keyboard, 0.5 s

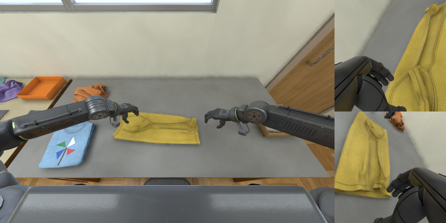R 231 502 279, -4 100 2, -84 -4 55, 48, tips 13 9 104, 18 69 105, 3 69 105, -11 70 102, -23 72 92. L -185 497 313, 0 100 0, -62 0 -78, 48, tips 13 -9 104, 18 -69 106, 3 -70 105, -11 -70 102, -23 -72 92. Base. Head 0 54. Camera 1385, 0 81 58, 100 0 0

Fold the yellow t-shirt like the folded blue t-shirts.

R> a15 f9 s12 i1 q7 j1 L> d86 f1 w11 e14
